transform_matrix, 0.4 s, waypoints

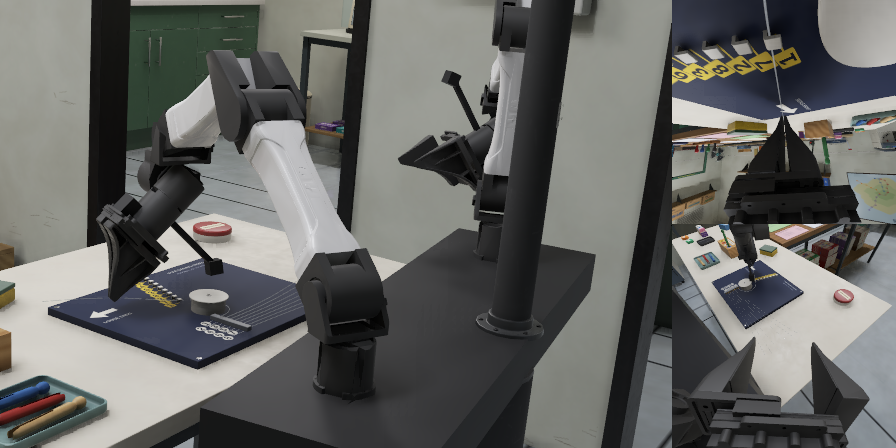R 238 -364 980, 59 61 -53, 64 -75 -15, 75. L 497 114 818, 38 61 -70, -85 53 0, 1. Camera -329 1274 1330, 38 -89 -26, -91 -41 8
right matrix: 0.489 0.643 0.589 0.238 0.256 -0.751 0.608 -0.364 0.834 -0.146 -0.532 0.980; gripper: 0.075
left matrix: -0.368 -0.848 0.381 0.497 -0.594 0.530 0.605 0.114 -0.715 -0.004 -0.699 0.818; gripper: 0.001

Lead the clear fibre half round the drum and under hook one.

left matrix: -0.391 -0.836 0.384 0.502 -0.585 0.549 0.597 0.114 -0.710 0.009 -0.704 0.816
